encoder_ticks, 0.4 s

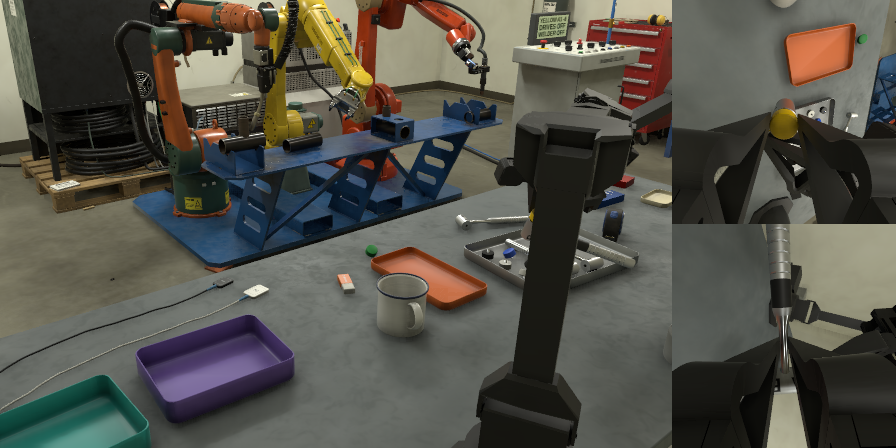R joints 55 25 92 84 56 -35, 233 69 173, -42 85 -32, -37 17 91, 7. L joints 71 -2 98 -18 67 -40, 248 104 213, 37 -18 -91, 83 -39 41, 24. Camera -165 997 582, 64 -66 -39, -72 -70 1
2671,2330,3096,3006,2691,1649,7,2856,2026,3163,1842,2813,1597,24

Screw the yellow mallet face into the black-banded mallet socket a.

2669,2330,3096,3004,2691,1649,0,2859,2026,3166,1827,2803,1026,14
